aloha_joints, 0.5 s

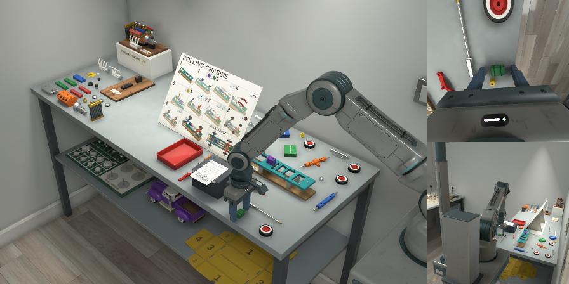R joints -7 57 9 89 -14 35 17, 611 128 14, 0 0 -100, -11 99 0, 58. Torso joints 580. Base. Camera -196 1053 1134, 58 -58 -57, -71 -71 0
[-0.119, 0.999, 0.161, 1.555, -0.238, 0.612, 0.297, 0.53, 0.580, 0.000, 0.000, 0.000]

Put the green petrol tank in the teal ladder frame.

[-0.115, 0.996, 0.164, 1.562, -0.237, 0.600, 0.294, 0.21, 0.580, 0.000, 0.000, 0.000]
